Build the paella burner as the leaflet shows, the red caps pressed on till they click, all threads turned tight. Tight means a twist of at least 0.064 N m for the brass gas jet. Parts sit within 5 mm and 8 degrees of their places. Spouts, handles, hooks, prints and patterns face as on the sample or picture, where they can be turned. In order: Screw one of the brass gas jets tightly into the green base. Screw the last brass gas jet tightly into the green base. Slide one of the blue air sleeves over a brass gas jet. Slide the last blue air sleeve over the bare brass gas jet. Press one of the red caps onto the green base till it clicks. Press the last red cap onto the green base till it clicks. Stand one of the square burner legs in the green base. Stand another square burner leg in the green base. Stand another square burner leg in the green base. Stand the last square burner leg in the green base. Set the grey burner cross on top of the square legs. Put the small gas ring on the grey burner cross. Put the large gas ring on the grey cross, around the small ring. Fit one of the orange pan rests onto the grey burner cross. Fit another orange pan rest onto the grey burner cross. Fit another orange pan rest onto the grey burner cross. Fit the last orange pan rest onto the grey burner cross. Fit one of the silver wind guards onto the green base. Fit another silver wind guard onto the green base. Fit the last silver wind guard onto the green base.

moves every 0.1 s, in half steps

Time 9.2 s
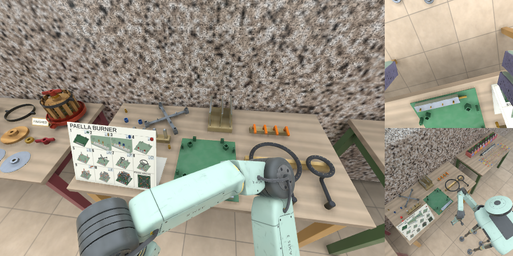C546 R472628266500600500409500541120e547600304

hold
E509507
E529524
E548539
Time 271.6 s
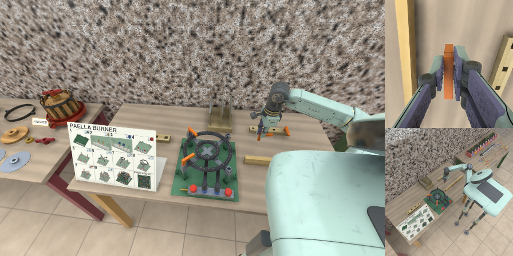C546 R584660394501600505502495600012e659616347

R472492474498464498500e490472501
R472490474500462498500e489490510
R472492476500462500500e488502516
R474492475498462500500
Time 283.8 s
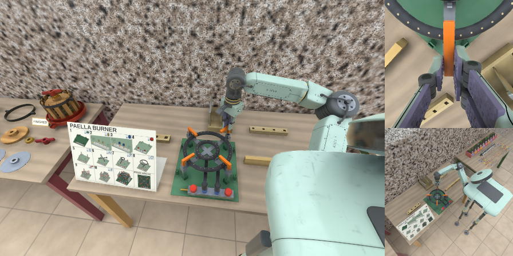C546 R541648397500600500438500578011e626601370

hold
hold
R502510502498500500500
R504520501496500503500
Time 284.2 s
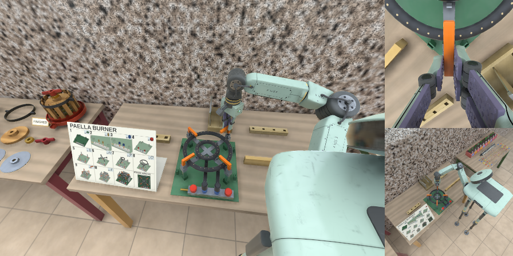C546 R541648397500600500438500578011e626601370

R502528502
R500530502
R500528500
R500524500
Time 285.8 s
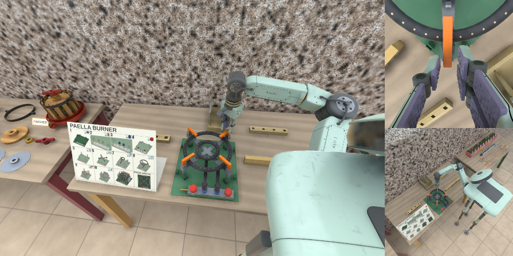C546 R541650398499600499436500577022e627603371

R480486545500472500500
R472496561500466498500
R469500567502462498500
R470502569502462500500
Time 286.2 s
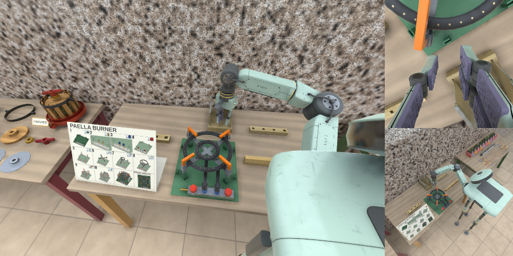C546 R536649409500600499420501559028e618606377

R470502569502464500500
R470504569502464500500
R470502569502462500500
R470502569502462500500
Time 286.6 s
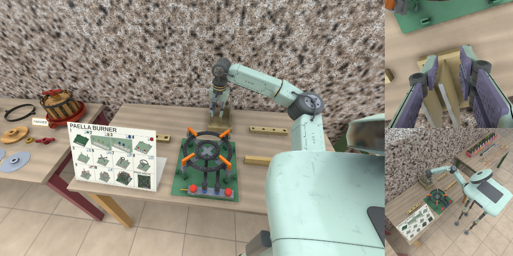C546 R529649424500600499406501535028e606609382

R472502561502468500500
R476502554502472500500
R483502539502480500500
R489502524502488500500
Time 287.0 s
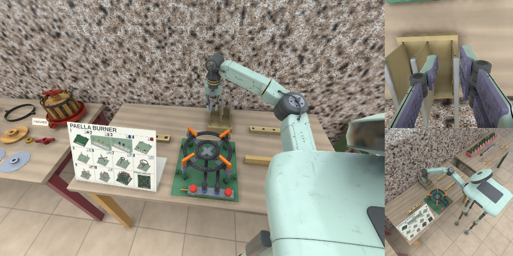C546 R524649435501600499401501516028e594611384

R496500511502494502500
hold
hold
hold
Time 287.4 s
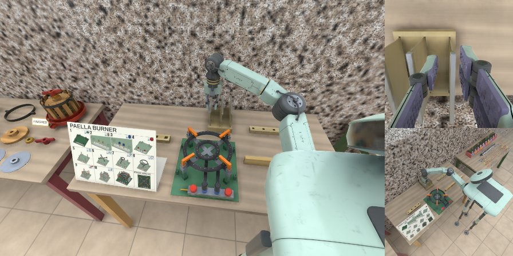C546 R524649437500600499401500513028e594611384

R498508512502500498500
R496520527501498496500
R495538533501498494500
R496548529
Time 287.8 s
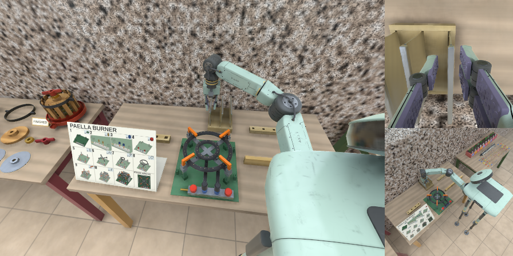C546 R523653441503600500401503512028e590613385

R499540518502500498500
R499526508500500500472
R500512502500500500500
R500508500
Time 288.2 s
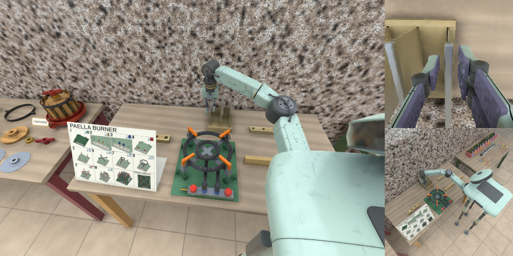C546 R523660444504600500401504512020e588616386

hold
hold
hold
R500486500
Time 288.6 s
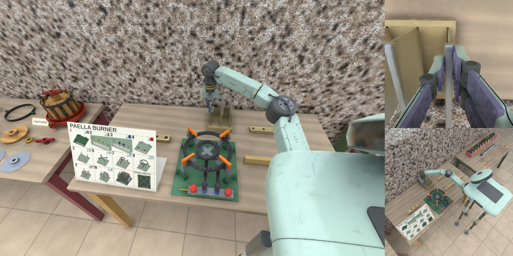C546 R523660444504600500401504512010e589616386

R500470500
R500450500
R498440498502500500500
R483448492
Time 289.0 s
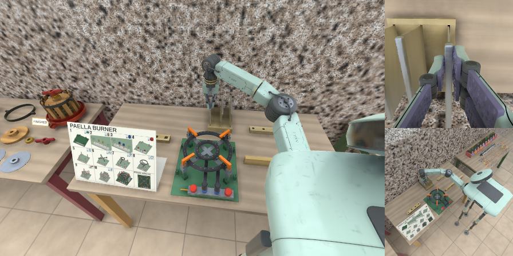C546 R523653444503600500401503512010e586612385

R463462485
R435482473
R414494464
R401498460
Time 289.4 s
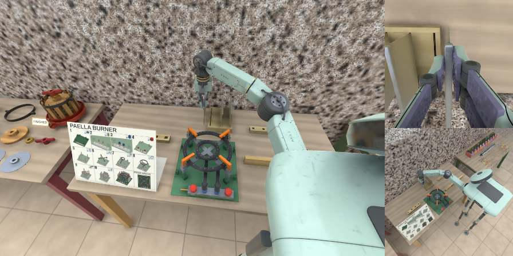C546 R510647438504600500401504512010e576610384

R401498460502500502500
R403498458
R404498453
R410500440500500502500
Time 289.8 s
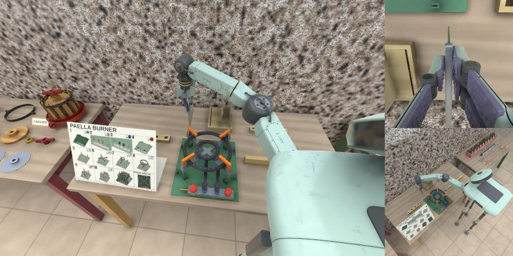C546 R490647429503600500401503512010e560610380

R421500431
R438498418501498504500
R452496408
R471498399
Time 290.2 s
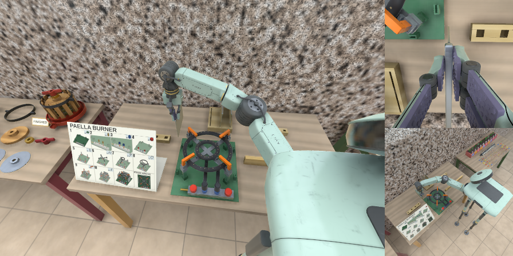C546 R476647412502600501401502512010e555610379

R486498393
R503500393
R511498393
R517498392498500502500
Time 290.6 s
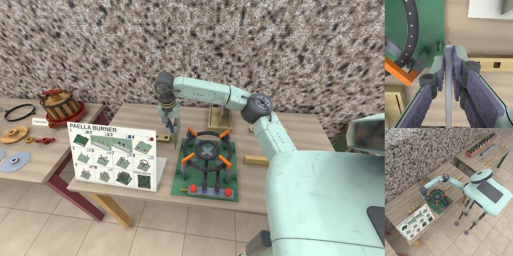C546 R475647390501600501401501512010e561608380

R517498394
R516500405
R512500417
R508506444500500500500
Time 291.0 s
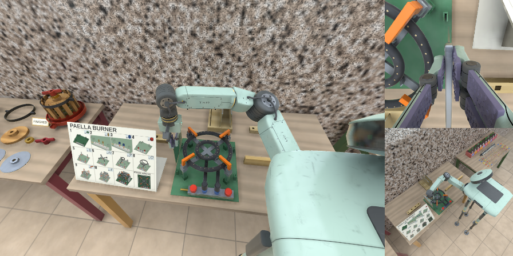C546 R478647372500600500401500512010e565606380

R506512471
hold
hold
R500498500
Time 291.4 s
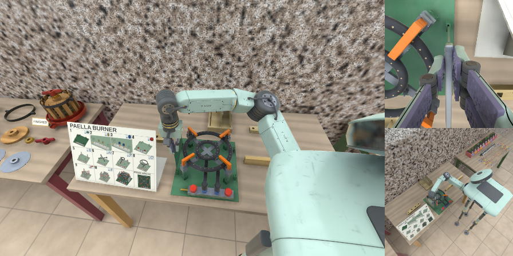C546 R479649366500600500401500512010e566606380

hold
R500500500502500500500
R499504496508500499500
R501508492512500500500
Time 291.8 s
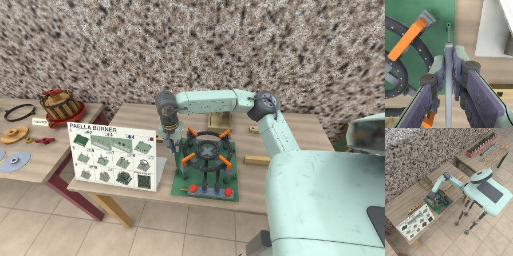C546 R478650365500600503401500512010e565606380

R501514494510498501500
R501516496
R499514494502500500500
R499508490
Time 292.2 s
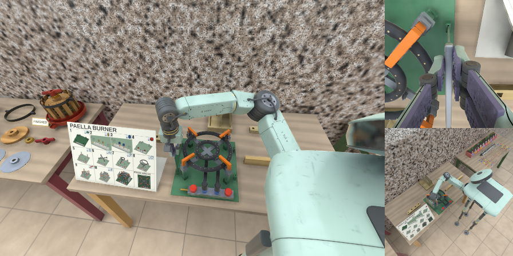C546 R478653364500600507401499511010e565606380

R499508494500500500500
R500512502496500501500
R501520508492500501500
R501526510492500501500
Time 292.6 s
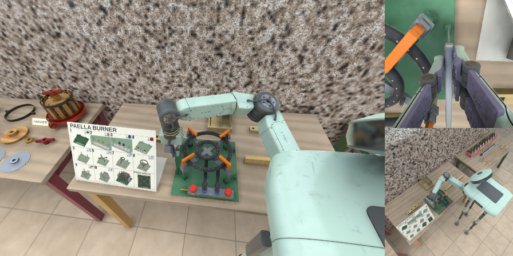C546 R479656365500600503401499511010e566608381

R501526508494500499500
R501520506
R500510502500500500500
hold
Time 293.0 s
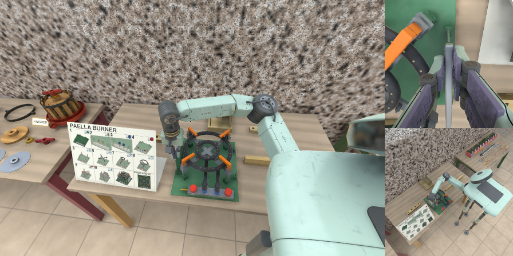C546 R479660365500600501401500511010e566611382

hold
hold
R500504500500500500510
R500504500500500500509
hold
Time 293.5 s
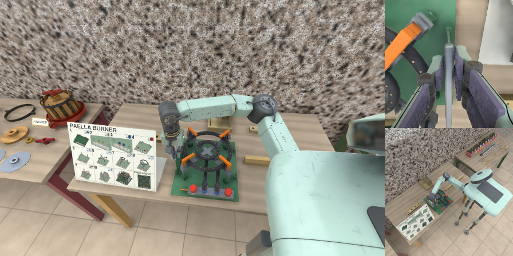C546 R479660365500600501401500511017e567611383

hold
hold
hold
R500488500
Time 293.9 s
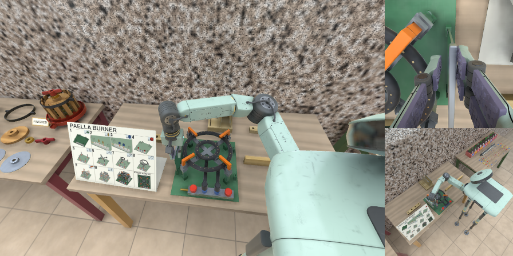C546 R479660365500600501401500511019e567611383

R500468500
R507456509
R520458525
R539468547500500500509
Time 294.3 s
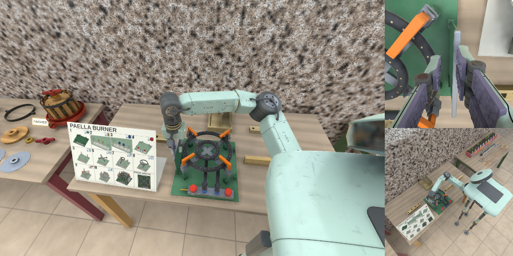C546 R481653368500600501401499511019e568608382

R558478566
R570486581498502500500
R575494584
R575498586
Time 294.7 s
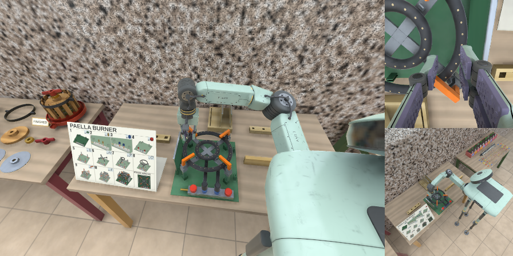C546 R496649386499600500401499512028e583609384

R573500586
R571500583
R573500584
R573500584
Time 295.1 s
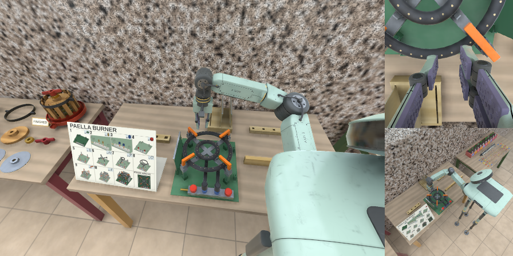C546 R512649404499600500401499512028e596611384

R573500582
R573500584
R573500584500502498500
R573500582
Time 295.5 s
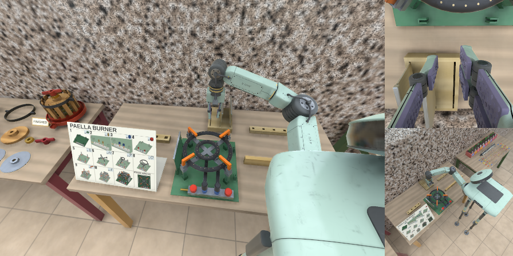C546 R528649422500600499401500513028e605613383

R568500577
R554500563
R537500545
R520500523
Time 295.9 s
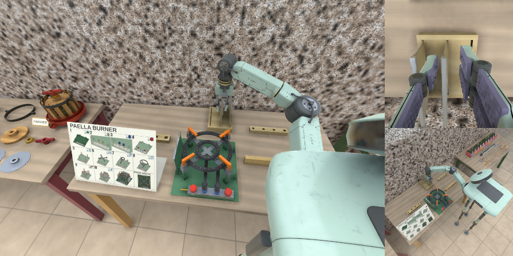C546 R537649433500600499401500513028e608614383

hold
R502500502
hold
hold
R502510512500500502500
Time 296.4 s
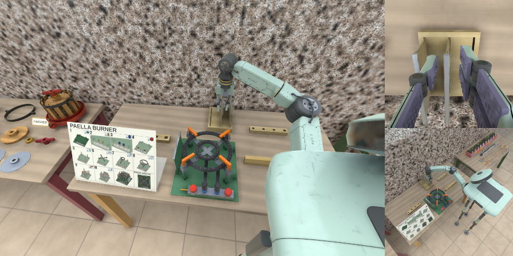C546 R539649434500600499401500513028e608614383

R506522527503500504500
R509538533503500504500
R509548533501500504500
R505542520
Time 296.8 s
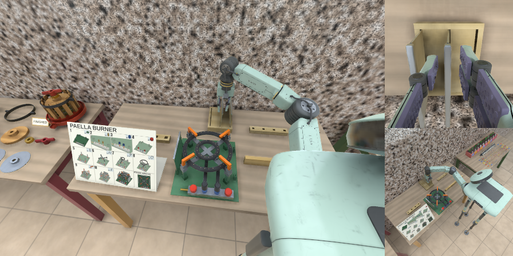C546 R540656440497600500401497513028e608618384

R501526508502500502472
R500514500502500500500
R500508500
hold
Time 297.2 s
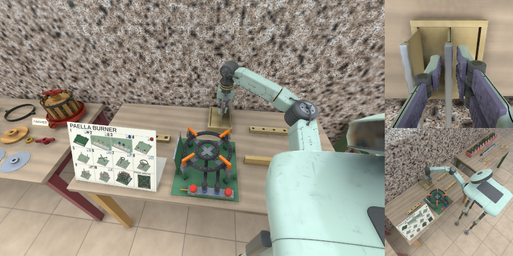C546 R540660441497600501401497513015e609620384

hold
R500500498
hold
hold
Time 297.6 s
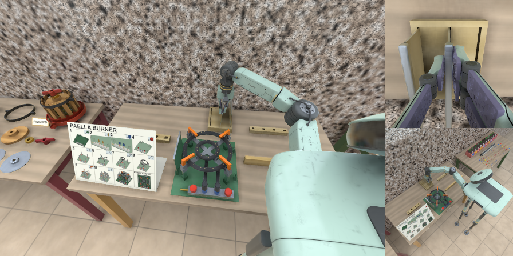C546 R540660441497600501401497513010e609620384

hold
R500486500
R500470500
R500450500
R500434500
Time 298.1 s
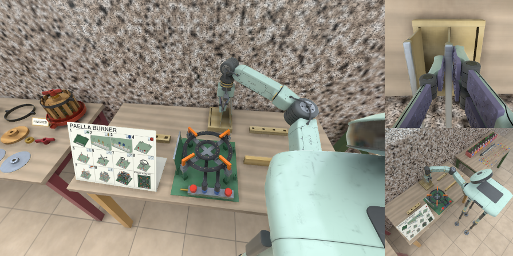C546 R540655441497600500401497513010e608618384

R500420500
R502412498
R508404487
R517404475
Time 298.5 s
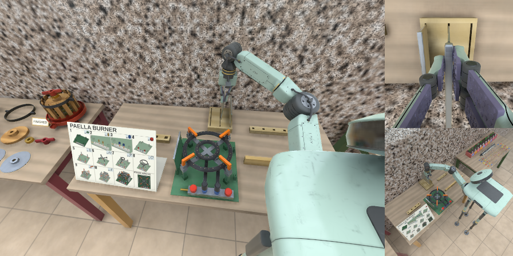C546 R541637440497600500401497513010e604608382

R530414457
R542428439
R550450424500500498500
R552464416
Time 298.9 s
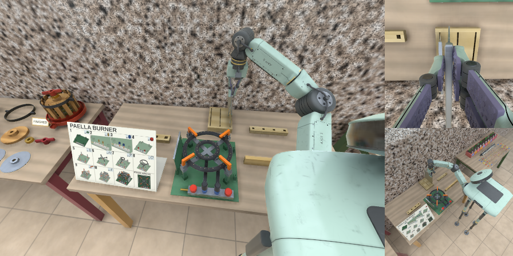C546 R549622428497600501401497513010e613601376

R554476413
R554482411
R545486407498498498500
R532492400
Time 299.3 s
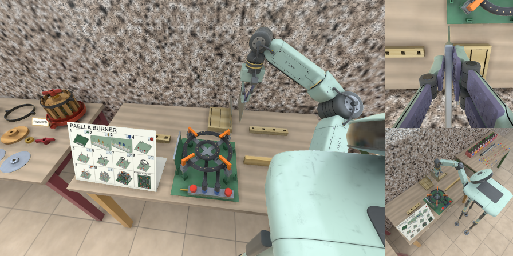C546 R559618412498600501401497513010e629600368

R515506397
R501522399e542500470
R486540407
R475556415500500498500
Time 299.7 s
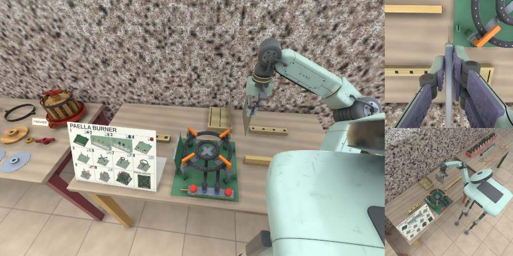C546 R561621389499600501401499512010e638600362

R468566420
R466568420
R468566422
R468566422498500500500
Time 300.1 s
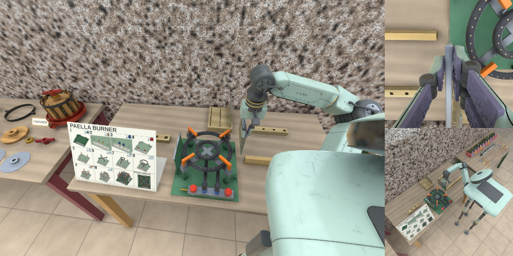C546 R554635372500600501401500512010e639602362

R471562427e493500505
R475556437e491498505
R482544456e493502507
R489530477e497504507
